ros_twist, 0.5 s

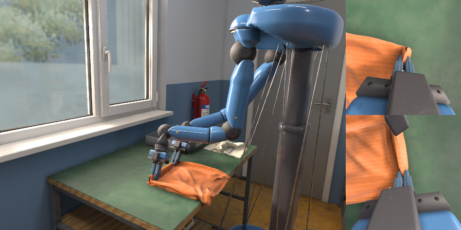R 387 310 26, -11 63 -77, 98 18 0, 7. L 344 507 26, -8 41 -91, 98 18 -1, 9. Base. Camera -414 1281 546, 63 -75 -20, -76 -65 2

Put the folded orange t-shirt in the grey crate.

right_twist: {linear: {x: 0.005, y: -0.002, z: 0.083}, angular: {x: 0.00, y: -0.03, z: 0.02}}
right_gripper: {position: 0.005}
left_twist: {linear: {x: 0.009, y: -0.001, z: 0.083}, angular: {x: 0.02, y: -0.14, z: 0.02}}
left_gripper: {position: 0.004}
cmd_vel: {linear: {x: 0.000, y: 0.000}, angular: {z: 0.000}}
